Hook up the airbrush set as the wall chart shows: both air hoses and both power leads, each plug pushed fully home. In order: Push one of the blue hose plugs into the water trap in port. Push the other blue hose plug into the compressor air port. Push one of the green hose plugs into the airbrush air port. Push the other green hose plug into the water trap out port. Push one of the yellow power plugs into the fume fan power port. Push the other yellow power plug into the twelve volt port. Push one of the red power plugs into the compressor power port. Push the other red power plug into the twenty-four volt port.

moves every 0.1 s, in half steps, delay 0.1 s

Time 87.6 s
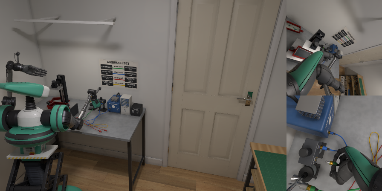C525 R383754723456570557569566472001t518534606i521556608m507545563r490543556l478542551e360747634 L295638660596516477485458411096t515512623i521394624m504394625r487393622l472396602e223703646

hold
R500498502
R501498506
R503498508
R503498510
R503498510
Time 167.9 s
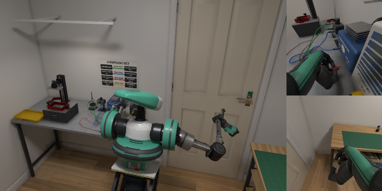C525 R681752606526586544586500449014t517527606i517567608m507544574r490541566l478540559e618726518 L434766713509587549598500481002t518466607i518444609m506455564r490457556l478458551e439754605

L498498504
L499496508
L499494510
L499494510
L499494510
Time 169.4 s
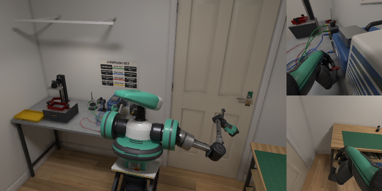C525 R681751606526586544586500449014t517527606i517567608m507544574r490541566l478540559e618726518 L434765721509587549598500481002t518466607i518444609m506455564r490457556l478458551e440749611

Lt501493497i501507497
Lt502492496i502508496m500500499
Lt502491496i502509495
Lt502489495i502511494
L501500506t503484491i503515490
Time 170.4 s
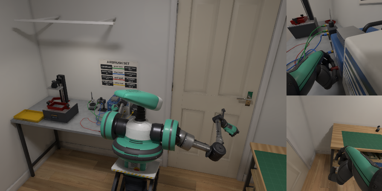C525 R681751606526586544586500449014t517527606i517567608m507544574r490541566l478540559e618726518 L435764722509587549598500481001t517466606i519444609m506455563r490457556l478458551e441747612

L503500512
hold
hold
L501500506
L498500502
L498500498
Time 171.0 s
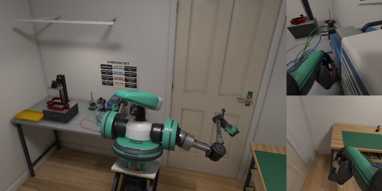C525 R681751606526586544586500449014t517527606i517567608m507544574r490541566l478540559e618726518 L435764723509587549598500481001t516466606i518444609m506455563r490457556l478458551e442746613

L498500496
L498500496
hold
hold
hold
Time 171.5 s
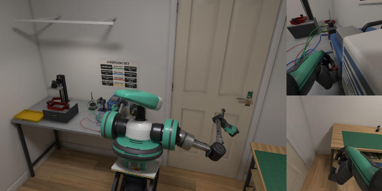C525 R681752606526586544586500449014t517527606i517567608m507544574r490541566l478540559e618726518 L435765722509587549598500481001t518466606i518444609m506455563r490457556l478458551e441747612

Lt502491496i502509495
L498500500t500499500i500501500
L498498500t500501500i500499500
L498494496t500502500i499498500e492500501
L494482482500502500500t500503500i499497500e483510490
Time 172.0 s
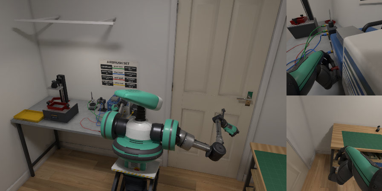C525 R681752606526586544586500449014t517527606i517567608m507544574r490541566l478540559e618726518 L435764722509587549598500481002t518467607i518444609m506455563r490457556l478458551e441747612

L489470465500508498500t500503500i500497500
L483460445500518498500t500507500i499490499m500501504r500502503l500500502
L475460432500528498500m500502507r500503504l500501503
L469470429500534498500t499502500i499494499m500502507r500502506l501503504
L467482433500538498500m500500506r500500504l501502505
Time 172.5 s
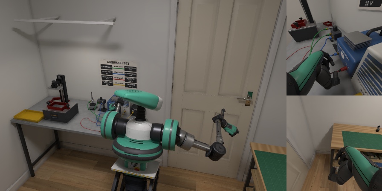C525 R681752606526586544586500449014t517527606i517567608m507544574r490541566l478540559e618726518 L431757712515586548595500470013t518474607i517434608m506457566r490459559l478459553e434754605

L468492439500538498500t500499500m500499505r500500503l500500503
L470496443500540498500r500500502l500500503
L470498443500540498500r500500502
L471498445500540498500r500500502l500500502e450512442
L471498445502538498500r500500502e452508444
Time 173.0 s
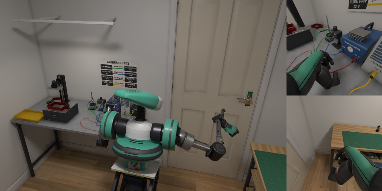C525 R681752606526586544586500449014t517527606i517567608m507544574r490541566l478540559e618726518 L424755695532586540579499439014t517473607i517433608m506457574r490460564l479461558e421761589

L471498447502538498500l500500501
L473500446500538498500
L473498448500540498500
L473498448500540498500
L471498449500538498500
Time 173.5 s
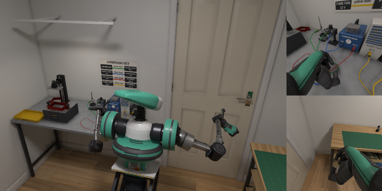C525 R681752606526586544586500449014t517527606i517567608m507544574r490541566l478540559e618726518 L418755681544586527553499415014t517473607i517433608m506457574r490460566l478461559e410762576

L473498446500538498500
L473500446500540496500
L473500448500540496500
L473498448500538498500
L473498446500538498500
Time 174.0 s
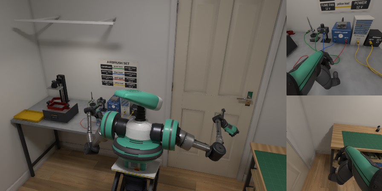C525 R681752606526586544586500449014t517527606i517567608m507544574r490541566l478540559e618726518 L411754666552585510521499402014t517473607i517433608m506457574r490460566l478461559e405761568

L475500446500540498500
L475504446500540498500
L477512446500538498500
L483532449500538498500
L491550453500534498500e485492467
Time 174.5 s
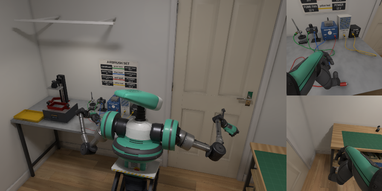C525 R681751606526586544586500449014t517527606i517567608m507544574r490541566l478540559e618726518 L404755652554584492486500401014t517473607i517433608m506457574r490460566l478461559e400759565

L499554468500524498500e489494467
L502548484500512500500
L503530494
hold
L500500500500500500500
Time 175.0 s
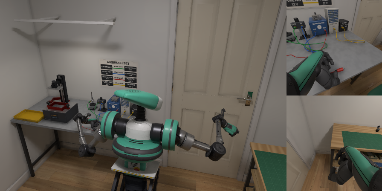C525 R681751606526586544586500449014t517527606i517567608m507544574r490541566l478540559e618726518 L404767644552584482468500405014t517473607i517433608m506457574r490460566l478461559e399758559

hold
hold
L504502500
L508504499
L508506497500502500500
L508508497
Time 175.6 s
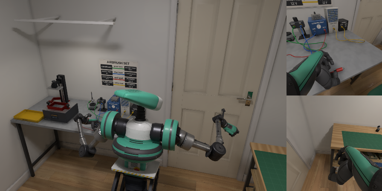C525 R681752606526586544586500449014t517527606i517567608m507544574r490541566l478540559e618726518 L405768644552584482468500405014t517473607i517433608m506457574r490460566l478461559e399759558

L508508497
L508508497
L508508495
L508508495
L508506497
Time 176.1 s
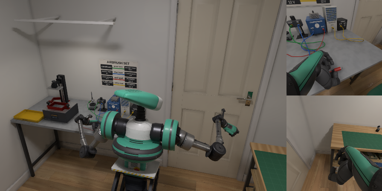C525 R681752606526586544586500449014t517527606i517567608m507544574r490541566l478540559e618726518 L407770643552584482467500406014t517473607i517433608m506457574r490460566l478461559e401760557

L506506497
L506508497
L506510497
L504510500500502500500
L502510500
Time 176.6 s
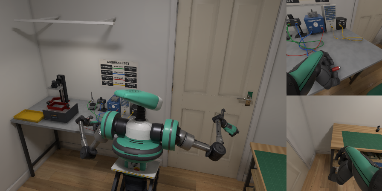C525 R681752606526586544586500449014t517527606i517567608m507544574r490541566l478540559e618726518 L408772642552584482467500406014t517473607i517433608m506457574r490460566l478461559e402761556

L502510500
L502510498
L500510498
L500510500
L500510500
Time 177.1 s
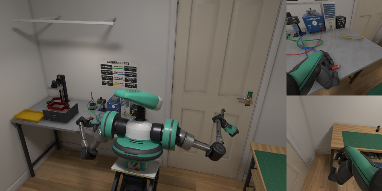C525 R681752606526586544586500449014t517527606i517567608m507544574r490541566l478540559e618726518 L409775642552584481466500406014t517473607i517433608m506457574r490460566l478461559e403761555

L500510500
L500500500m500500501
L500498500
Lr500500501
hold
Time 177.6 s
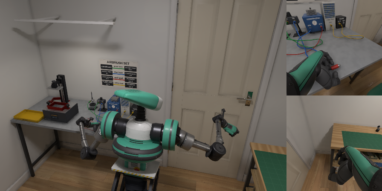C525 R681752606526586544586500449014t517527606i517567608m507544574r490541566l478540559e618726518 L409775643551584482466500406014t518473607i517433608m506457574r490460566l478461559e403761555

hold
Lm499500500
hold
Lt500496500i501504500
Lt500495500i501505500
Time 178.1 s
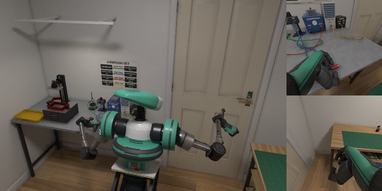C525 R681752606526586544586500449014t517527606i517567608m507544574r490541566l478540559e618726518 L409775642551584481466500406014t518473607i517433608m506457574r490460566l478461560e403761555

Li501505500m501500500
Li500505500
Lt500499500i500505500
Lt500498500i500505500
Lt500497500i501506500
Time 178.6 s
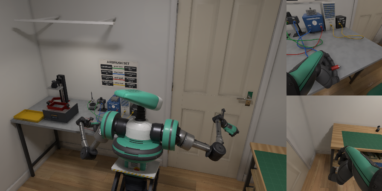C525 R681752606526586544586500449014t517527606i517567608m507544574r490541566l478540559e618726518 L409775642551584481466500406004t518468607i518441608m507457574r490460566l478461560e403761555

Lt500497500i501506500
Lt500498498i500503498r500500499
L500502500t501494496i501507495m500500498r500500497l501500498
Lt501489494i502510493m500500497
L500502500m500500497r500500497l501499497
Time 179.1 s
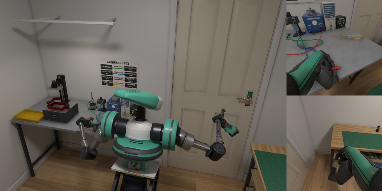C525 R681752606526586544586500449014t517527606i517567608m507544574r490541566l478540559e618726518 L409775643551584481466500406001t518466606i519444608m507457572r490460564l479461558e403761555

L500502498i502510495m500500497r500500497
L500504498m500500497r500500497l500500498
L500502500m500500497r500500497l500500498
L500502500m500500497r500500497l500500498
hold
Lm500500497r500499497l500499498
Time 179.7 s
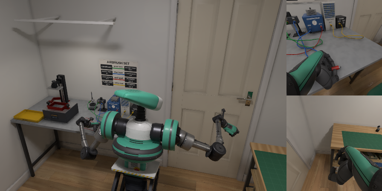C525 R681752606526586544586500449014t517527606i517567608m507544574r490541566l478540559e618726518 L409776642551584482466500406001t518466606i519444608m507457567r490460560l479460554e403761555

hold
Lm500500497l500499498
Lm500499498r500499498l500499498
L502494502500498500500
L507470505500492502500
L517448510504484504500m500499499r499499499
L532446519506476503500
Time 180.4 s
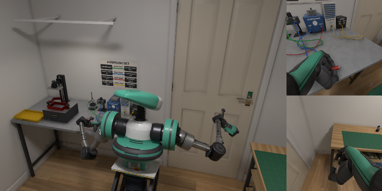C525 R681752606526586544586500449014t517527606i517567608m507544574r490541566l478540559e618726518 L409773643551584483468500405001t518466606i519444608m507456563r490458556l478458551e403761555

L547458528509468505500
L555476533509464505500
L558488535509464505500
L558494537509464505500
L558496537511464507500
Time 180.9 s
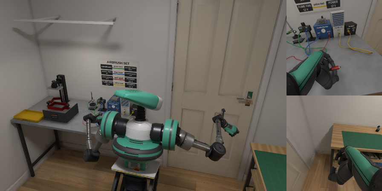C525 R681752606526586544586500449014t517527606i517567608m507544574r490541566l478540559e618726518 L421764651549587502495505400002t518466606i519444608m507455563r490458556l478458551e409765553

L558496535511464507500
L558496535511464507500
L558498535509464507500
L558498535509464507500
L558496535511464507500e536512517
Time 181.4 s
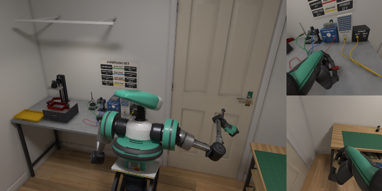C525 R681751606526586544586500449014t517527606i517567608m507544574r490541566l478540559e618726518 L436764661540588525527514405002t517466606i519444608m507455563r490458556l478458551e420769553

L558498535511464507500e512504523
L557498533509464507500e515502533
L558498535509464507500e522502544
L558498537509464507500e533502551
L558498537509464507500e532500561
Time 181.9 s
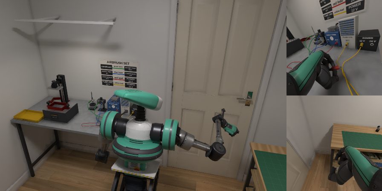C525 R681751606526586544586500449014t517527606i517567608m507544574r490541566l478540559e618726518 L450763671524587543555524420002t517466606i519444608m507455563r490458556l478458551e427771561

L560498536509464505500e529494572
L560498536511464507500e526488580
L560498538511464507500e532480585
L560498538509464507500e541472589
L560500542509464505500e558466583
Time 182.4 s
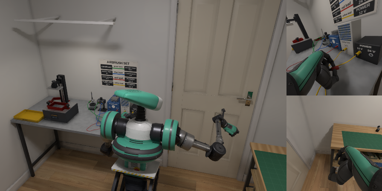C525 R681752606526586544586500449014t517527606i517567608m507544574r490541566l478540559e618726518 L465762681503584555576534444002t517466606i519444608m507455563r490458556l478458551e435769579

L561502548509464505500e581464571
L560508561509466505500e595458565
L554514565507472505500
L540516556504482504500
L522514540502492502500
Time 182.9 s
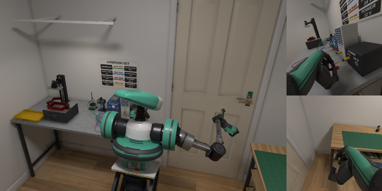C525 R681752606526586544586500449014t517527606i517567608m507544574r490541566l478540559e618726518 L479764695480579558587541473002t517466606i519444608m507455563r490458556l478458551e455759598

L508510521
L501504506
L498500500500500498500
hold
L500500500
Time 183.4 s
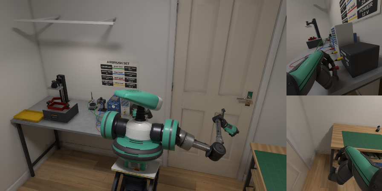C525 R681751606526586544586500449014t517527606i517567608m507544574r490541566l478540559e618726518 L482765701478578558588542478002t517466606i519444608m507455563r490458556l478458551e461754602

L502498504
L503498508500498500500
L503498510
L505498508500496500500e503484514
L505496508e500482518
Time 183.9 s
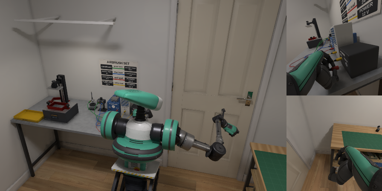C525 R681752606526586544586500449014t517527606i517567608m507544574r490541566l478540559e618726518 L483765702477578558588542478002t517466606i519444608m507455563r490458556l478458551e462753603

L503496510e500484516
L501498510500498500500
L503498510
L505498510
L503498510e501488512
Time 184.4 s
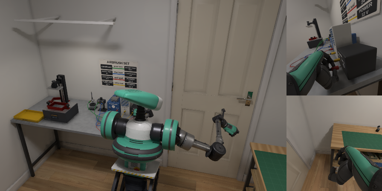C525 R681752606526586544586500449014t517527606i517567608m507544574r490541566l478540559e618726518 L484765705476578558589542481002t517466606i519444608m507455563r490458556l478458551e463749607

L503500510e497486514
L501498510e497486514
L503500508
L503498508
L503500508
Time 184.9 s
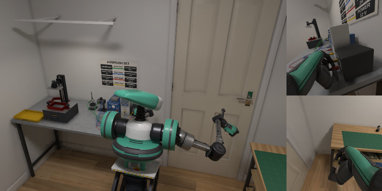C525 R681751606526586544586500449014t517527606i517567608m507544574r490541566l478540559e618726518 L485765707475578558589542481002t517466606i519444608m507455563r490458556l478458551e463746609

hold
hold
L500500500
hold
hold
